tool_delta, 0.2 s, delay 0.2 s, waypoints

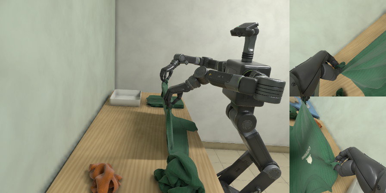R 181 366 1647, -17 98 -13, -78 -21 -59, 0, tips 18 46 122, 24 60 125, 4 61 126, -13 54 122, -28 56 109. L 156 366 1080, -21 98 3, 97 21 -13, 0, tips 17 -46 121, 16 -59 125, 4 -58 125, -12 -52 122, -28 -54 110. Base. Camera 678, 1 29 96, 100 -5 0

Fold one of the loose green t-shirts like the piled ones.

R473519554500500498500t502527484i496479491m501488494r500500500l500500500 L496471557501500500500t503474484i503522491m501510495r500500500l500500500 B500500500
